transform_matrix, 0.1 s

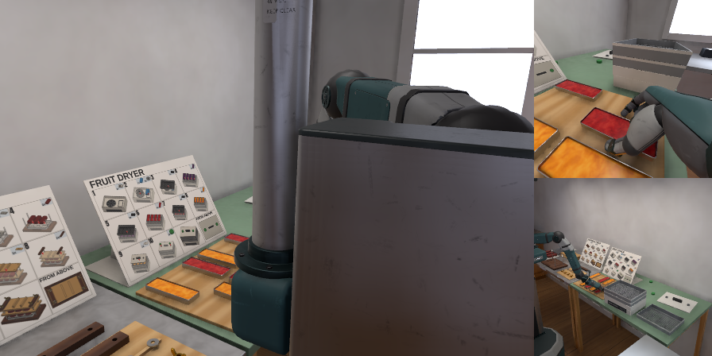R 534 460 28, -2 60 -80, 100 5 0, 34, tips 15 13 124, 15 81 125, 6 44 74. Base. Camera -400 0 548, 85 46 -26, 49 -87 2
matrix: -0.041 0.999 -0.024 0.534 0.800 0.047 0.599 0.460 0.599 0.005 -0.801 0.028; gripper: 0.034; thumb: 0.015 0.013 0.124; index: 0.015 0.081 0.125; middle: 0.006 0.044 0.074
base: 0.000 0.000 0.000

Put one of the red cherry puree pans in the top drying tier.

matrix: -0.041 0.999 -0.025 0.534 0.799 0.048 0.599 0.460 0.599 0.004 -0.800 0.027; gripper: 0.029; thumb: 0.015 0.019 0.124; index: 0.015 0.076 0.125; middle: 0.006 0.044 0.075
